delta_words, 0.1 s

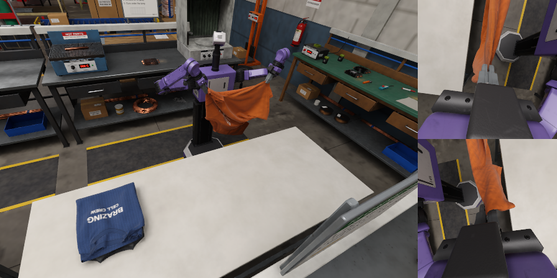R 27 652 1192, 45 86 22, 43 0 -90, 7. L 490 657 1412, -34 92 -17, -43 0 90, 3. Base. Camera 1909, 5 67 74, 100 -7 0

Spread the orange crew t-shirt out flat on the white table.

R right 1 tipaway 0 open 1 L right 1 up 2 away 1 tipaway 0 close 2 B500500500
